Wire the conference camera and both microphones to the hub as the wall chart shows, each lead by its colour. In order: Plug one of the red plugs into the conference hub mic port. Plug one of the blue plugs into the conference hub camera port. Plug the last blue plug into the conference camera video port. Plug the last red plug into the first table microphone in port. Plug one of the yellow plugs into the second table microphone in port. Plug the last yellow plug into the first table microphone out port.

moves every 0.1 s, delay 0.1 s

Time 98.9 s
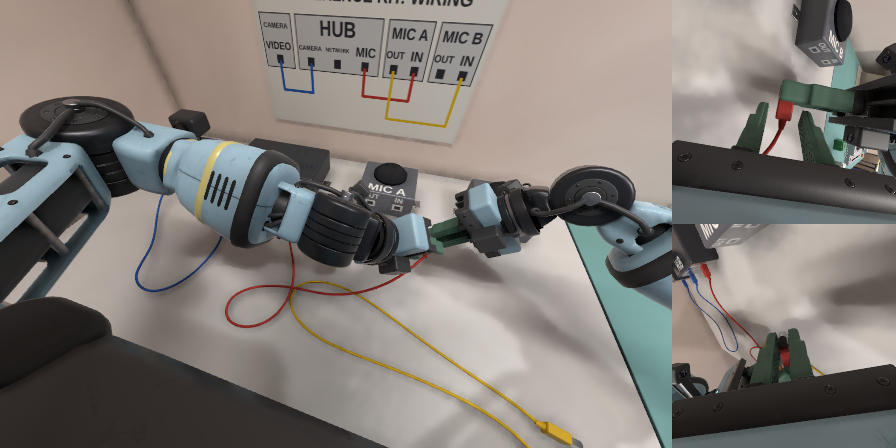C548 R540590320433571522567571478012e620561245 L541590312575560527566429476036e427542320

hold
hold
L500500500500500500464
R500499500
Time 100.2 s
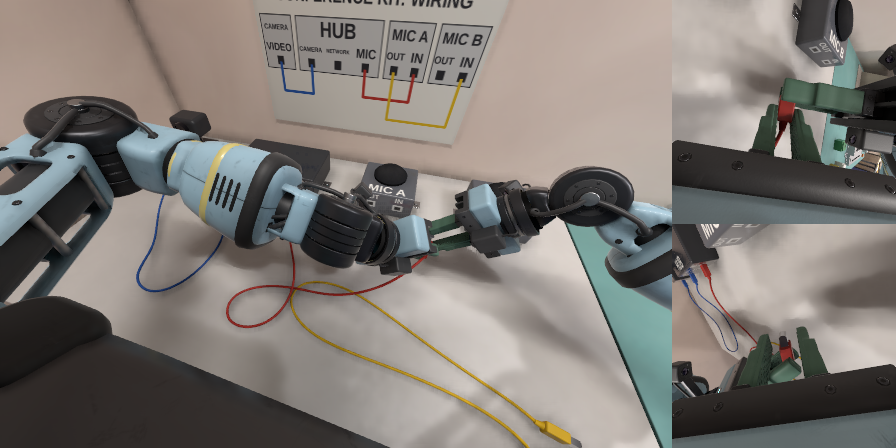C548 R540590320433571522567570478030e621561244 L541590312575560526566429476016e427542320

R521478491500503499500 L498503506502500505500
R519481490499506498500 L497506513503499510500
R513488488498511496500 L495509518505499515500
R506494487497515494500 L494511520506499518500e521475499
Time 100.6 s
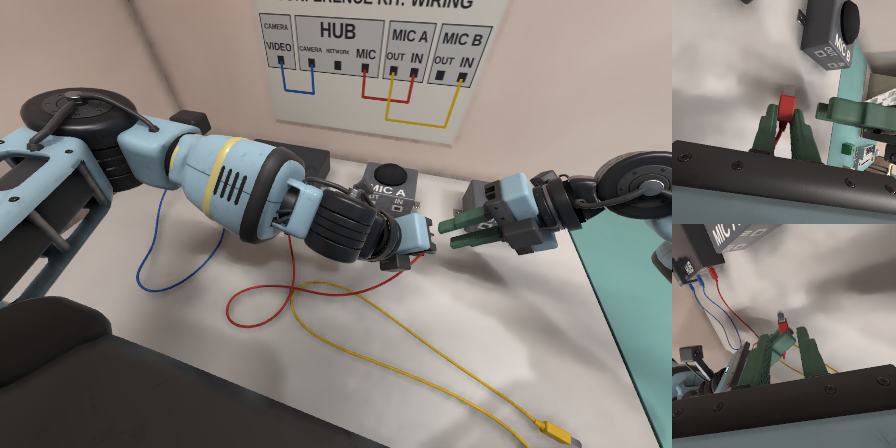C548 R548582316437573526567569472030e626556237 L540592316568567529573437473016e431537320

R504497487496517493500 L494512521506499519500e524474498
R504498487496517493500 L494511521505499519500
R504498487495517494500 L493510521505499519500
R504499486494517494500 L493511520506499518500
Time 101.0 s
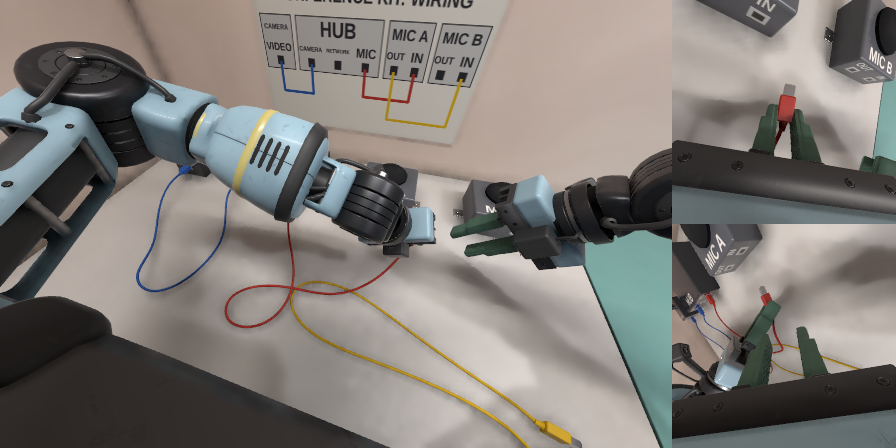C548 R550580310452580536564560452030e628550234 L538597325547580537587462469016e441528319

R504498486494517494500e501486501 L493510521506499518500
R503498486495517495500 L493510521505498518500e528491494
R503498487495515496500 L494508518505498516500
R503498489495512497500 L496506514504499513500
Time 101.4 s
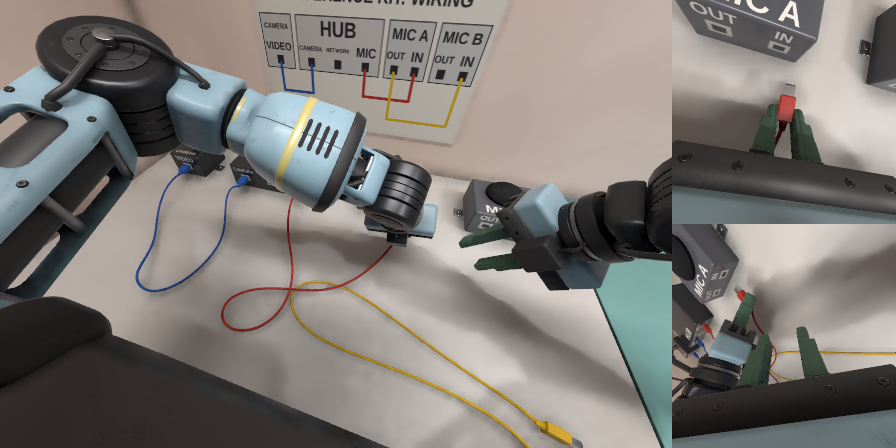C548 R552579304469586540553551432030e629545235 L535602334524586545595490469016e452524316

R502499494497507498500 L497503508502500508500
L499501503
hold
hold
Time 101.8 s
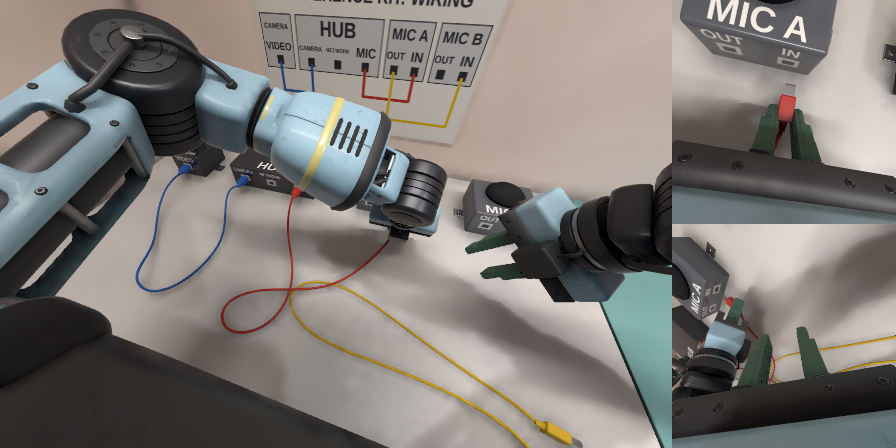C548 R553579302474588539548547426030e628544235 L534603337516587547595500469016e454524316

R496498497498505499500 L499502505501499500500
R492495493496511497500 L497505511502499500500
R489493491494514496500 L498504511
R488492491493516497500 L500501509
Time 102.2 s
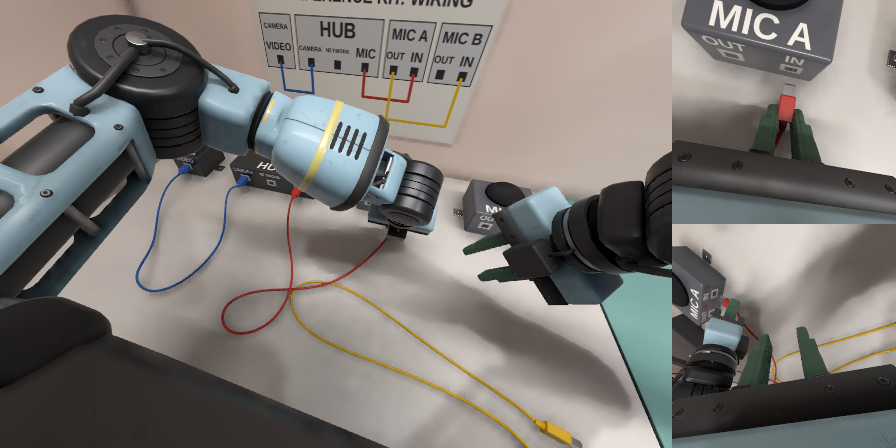C548 R550577299482591538539542418030e625541241 L533605341515586549595500470016e454526316

R488491490492517497500 L502500507
R488491489492517497500 L502500507
R488491489492517498500 L503500509
R488492489493517499500 L504500512
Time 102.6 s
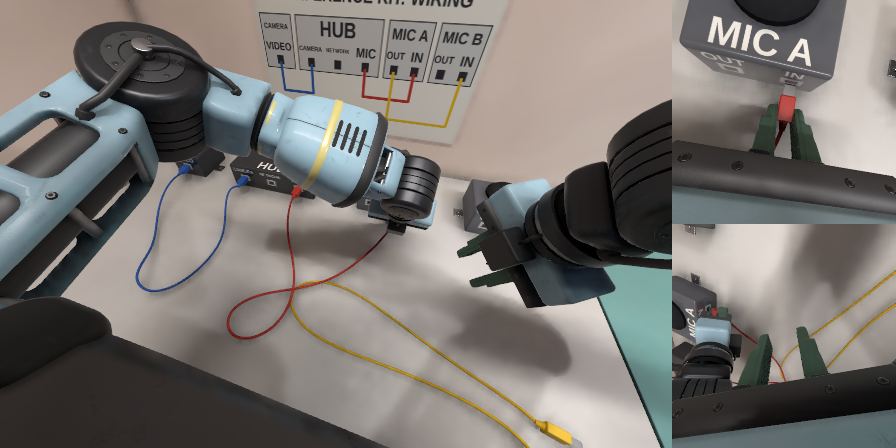C548 R544573295495595530517530406030e618535250 L534605344515586549595500470016e455527316

R489493490493515499500e485485515 L504500513
R491494492494512499500 L504500514500500499500
R495497496497507500500 L503500512e504499499
Le502497499
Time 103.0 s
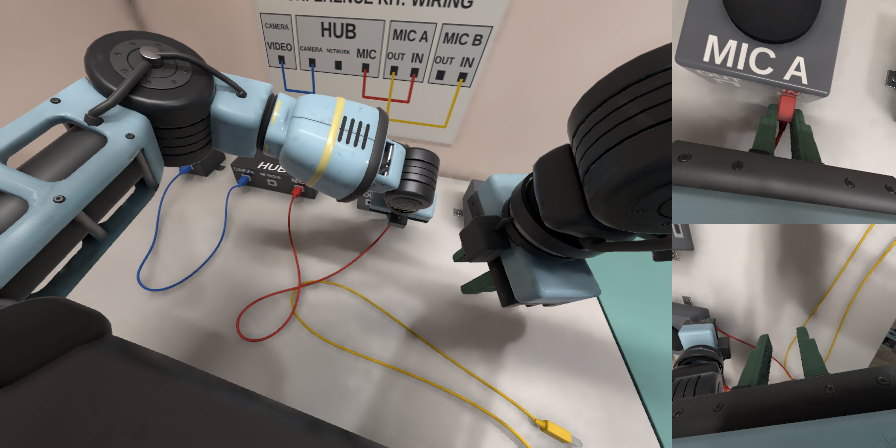C548 R540570291500597523500523403030e613530256 L536604347515587548595500470016e456527316

L502500508
hold
hold
hold
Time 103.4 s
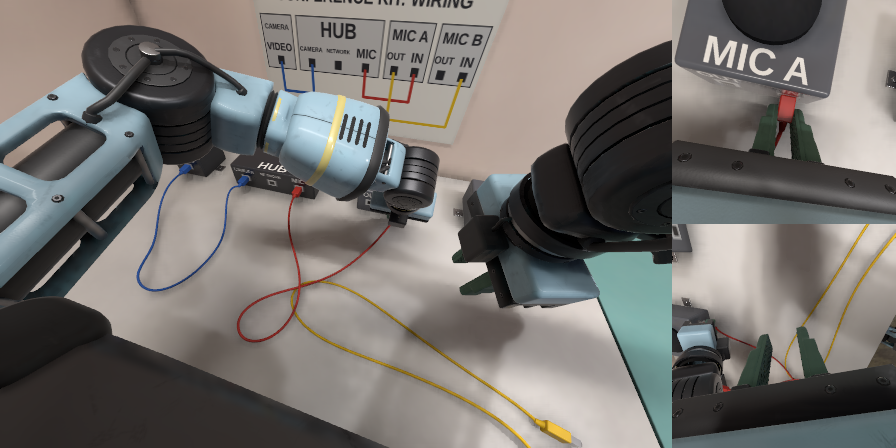C548 R540570291500597523500523403030e613530256 L535604347515587548595500470016e456527316

R501501503
hold
R501501503
hold
hold
